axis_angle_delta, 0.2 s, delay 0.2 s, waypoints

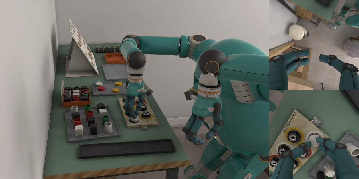R 437 9 49, 1 0 -100, 75 66 1, 14, tips 0 -16 144, 12 13 145, -12 18 146. L 321 427 170, 0 0 -100, -93 -36 0, 22, tips 0 20 129, 12 -19 131, -12 -19 131. Base. Camera 665 1119 651, -18 -90 -40, -98 19 2

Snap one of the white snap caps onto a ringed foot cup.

right position: -0.4 0.3 0.3; rotation: -0.66 -0.75 -0.01 7.2; gripper: 3.9; thumb: 0.0 -1.5 0.1; index: 0.0 1.7 0.2; middle: 0.0 1.1 0.0
left position: 0.0 0.0 0.0; gripper: 2.3; thumb: 0.0 0.0 0.1; index: 0.0 0.0 0.0; middle: 0.0 0.0 0.0
base: 0.0 0.0 0.0
